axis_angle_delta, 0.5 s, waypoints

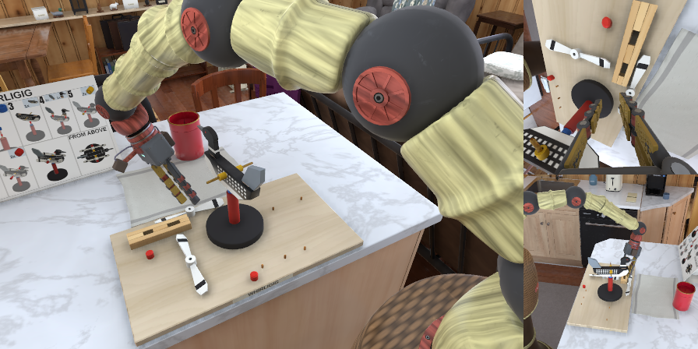R 711 113 113, -25 -33 -91, 94 16 -31, 36. Base. Camera 31 328 692, 67 -43 -60, -55 -84 -2

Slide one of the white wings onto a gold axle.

position: 3.0 -0.7 -2.9; rotation: 0.54 -0.58 -0.61 31.2
base: 0.0 0.0 0.0
